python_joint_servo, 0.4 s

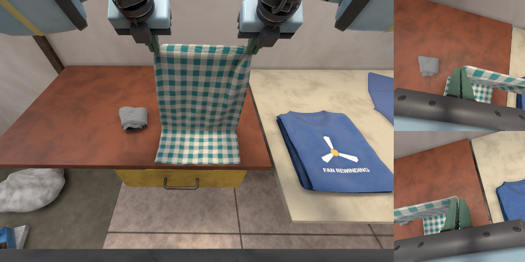R joints 138 31 -100 93 -100 76 -115, 620 -142 1138, 56 0 -83, -1 -100 0, 4. L joints 131 26 -89 90 75 -84 64, 622 108 1143, 55 -1 -83, -1 -100 0, 1. Torso joints 435. Base. Head 0 50. Camera 175 0 1341, 64 0 -77, 0 -100 0
right.servo_j([2.404, 0.536, -1.738, 1.632, -1.737, 1.332, -2.001])
right.gripper.move(0.004)
left.servo_j([2.280, 0.454, -1.552, 1.565, 1.317, -1.459, 1.116])
left.gripper.move(0.001)
torso.move(0.435)
base.move(0.000, 0.000, 0.000)
head.move(-0.001, 0.872)

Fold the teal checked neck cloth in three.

right.servo_j([2.403, 0.537, -1.742, 1.635, -1.742, 1.336, -1.992])
right.gripper.move(0.006)
left.servo_j([2.278, 0.456, -1.555, 1.567, 1.314, -1.461, 1.115])
